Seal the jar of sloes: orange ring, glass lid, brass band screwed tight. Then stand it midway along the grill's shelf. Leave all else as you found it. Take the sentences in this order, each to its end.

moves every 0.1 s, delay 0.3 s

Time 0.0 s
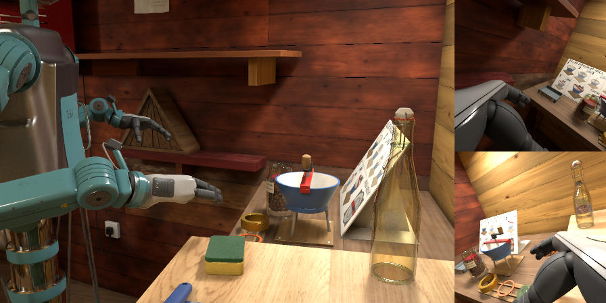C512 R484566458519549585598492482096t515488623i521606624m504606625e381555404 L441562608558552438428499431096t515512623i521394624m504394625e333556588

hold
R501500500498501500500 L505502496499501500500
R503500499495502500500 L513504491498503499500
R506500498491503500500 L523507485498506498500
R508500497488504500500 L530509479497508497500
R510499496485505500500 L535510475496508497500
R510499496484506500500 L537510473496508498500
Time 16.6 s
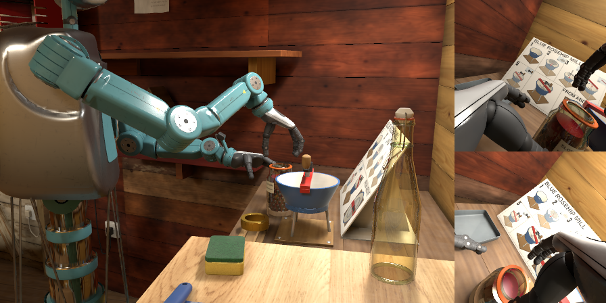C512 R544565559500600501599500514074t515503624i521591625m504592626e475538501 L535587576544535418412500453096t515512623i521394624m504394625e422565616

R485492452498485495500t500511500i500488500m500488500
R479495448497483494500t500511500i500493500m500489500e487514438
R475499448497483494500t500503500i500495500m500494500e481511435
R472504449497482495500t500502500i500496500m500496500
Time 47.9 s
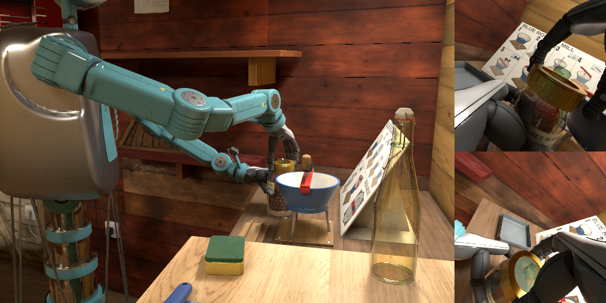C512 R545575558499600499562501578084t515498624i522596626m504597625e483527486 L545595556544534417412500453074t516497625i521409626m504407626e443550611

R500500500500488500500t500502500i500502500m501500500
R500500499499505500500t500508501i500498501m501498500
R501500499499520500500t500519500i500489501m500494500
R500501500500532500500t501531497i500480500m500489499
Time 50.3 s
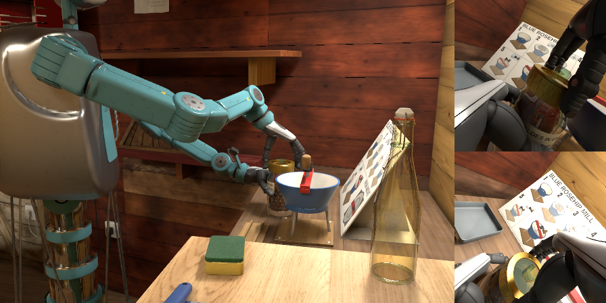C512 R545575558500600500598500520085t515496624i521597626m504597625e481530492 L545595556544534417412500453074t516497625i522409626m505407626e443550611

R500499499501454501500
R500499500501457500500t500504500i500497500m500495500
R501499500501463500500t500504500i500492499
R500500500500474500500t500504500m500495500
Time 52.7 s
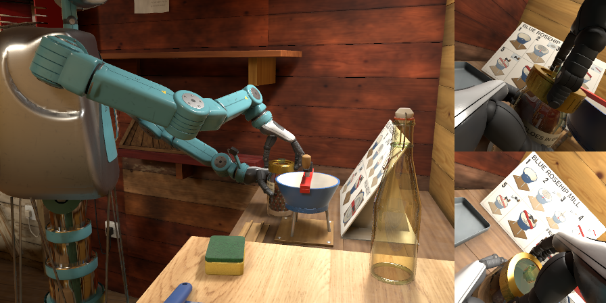C512 R545575558499600500598501481072t515501624i522589625m504589625e480530502 L545595557544534417412500453074t516497625i522409626m504407626e443550611

R500500500500475500500t501496500i500506500m500506500
R500500499500464500500t500496500e506506463
R499500500500456500500t499497500i499503500
R499500500500453500500t499500500
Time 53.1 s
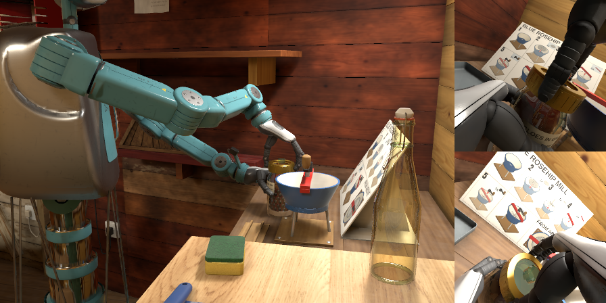C512 R545575558499600500596501471077t516500624i522592625m504592625e479529505 L545595557544534417412500453074t516497625i522409626m504407626e443550611

R499500500501453500500
R499500500501453500500
R499500500501453500500
R500499500501453501500
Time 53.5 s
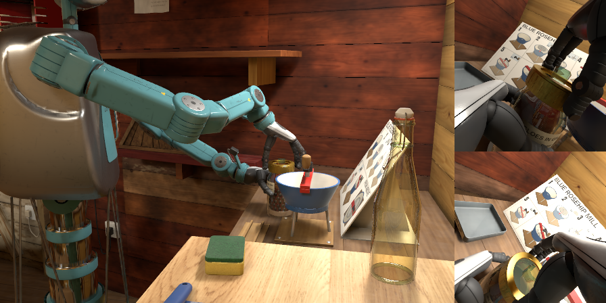C512 R545575558500600499596501527086t516496624i522597625m504596625e481531491 L545595557544534417412500453074t516497625i522409626m504407626e443550611

R500499499501455501500t500504500i500497500m500497500e506484514
R500499500501460500500t500507500i500495500m500495500
R501499500501466500500i500495500m500495500
R500500501500479500500t500505500i500499500m500495500
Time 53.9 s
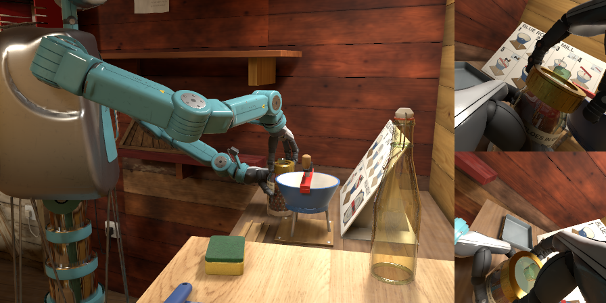C512 R545575558500600499559501581085t515497624i521597625m504596625e482528487 L545595557544534417412500453074t516497625i522409626m504407626e443550611

Rt500504500i500497500m500499500
R500500499500510499500t500516500i500490501m500496500
R501500499500523500500t501528498i499482500m500492499
R500500500500528500500t501532497i499480500m500490499
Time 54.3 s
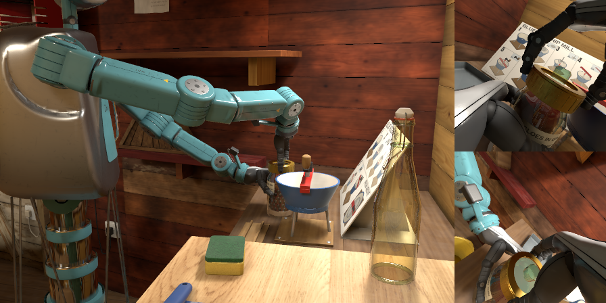C512 R545575558499600500515500599075t516503624i521593625m504592625e484521498 L545595557544534417412500453074t516497625i522409626m504407626e443550611

R500500500500527500500i499479500m500489500e499506477
R501500500500528500500t502532496i499478499m500489499
R501501500501529500500
R501501500501520500500t502533495
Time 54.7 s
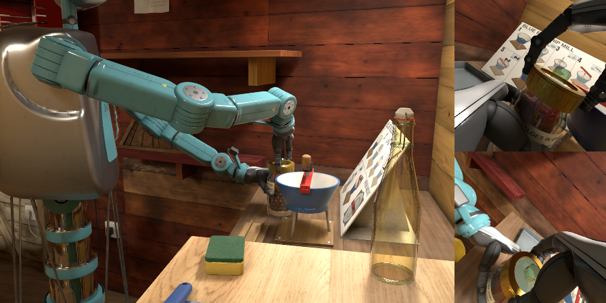C512 R545575558500600499539501592071t515506624i522591625m504591625e483525490 L545595557544534417412500453074t516497625i522409626m504407626e443550611

hold
R501500500500502500500
hold
Rt502532496i498480499m501491499
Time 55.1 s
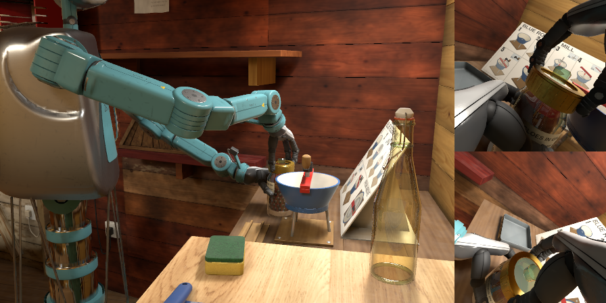C512 R545575558500600500569500572070t516505625i522590626m504590625e483527484 L545595557544534417412500453074t516497625i522409626m504407626e443550611

R501500500500503500500
R501500500500509500500t502533495i498479499
R501501500500515500500
R501501500500517500500
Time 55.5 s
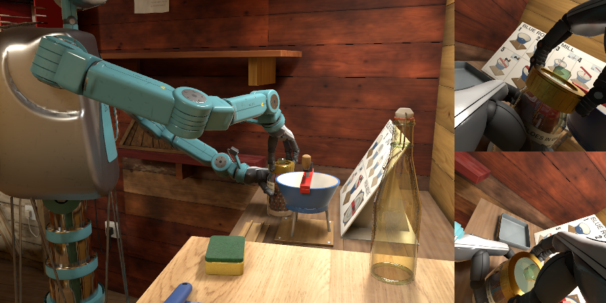C512 R545575558500600500570500571070t515505624i522590625m504590625e483527484 L545595557544534417412500453074t516497625i522409626m504407626e443550611

R501500500500516500500
R501500500500515500500
R502501500500514500500
R502500499500513500500t506534496
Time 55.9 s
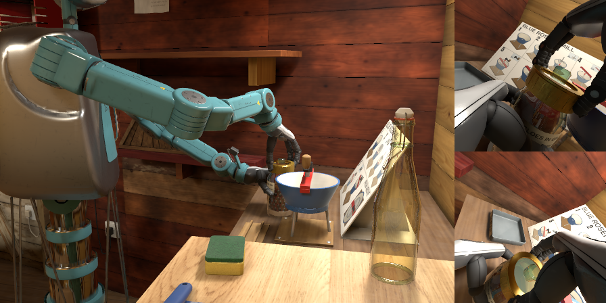C512 R545575558500600500581500558070t515505624i522590626m504590625e483527485 L545595557544534417412500453074t516497625i522409626m504407626e443550611

R502500499500513500500
R502500499500514500500
R502500499500512500500t510535496
R502500498500509500500 Li498522499m501513499
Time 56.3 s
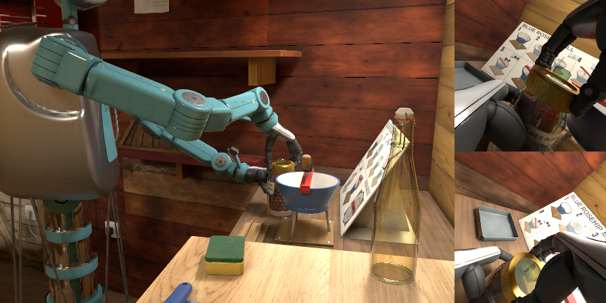C512 R545575559500600500591500542070t511505624i523590626m505590625e482528487 L545595557544534417411500453074t516496625i522408626m504407626e443550611

R502500498499507500500t514535496m499491500
R502500498499507500500
R502500499500507500500
R502500499500507500500t515536496i496482499m498492499
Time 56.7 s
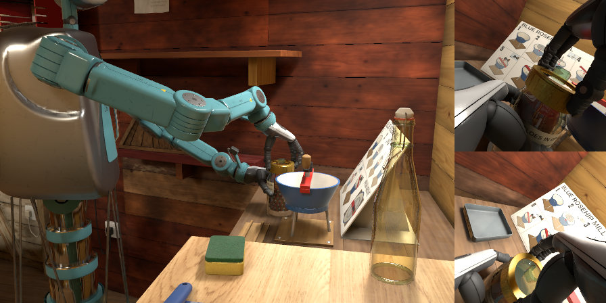C512 R545575559500600501596500529070t509504624i523589626m505590625e482529489 L545595556543535416411499454074t515496625i521408626m504406626e444550612

R502500499500506500500
R500500500500500500500t516536495 L500500500500500500500
hold
hold
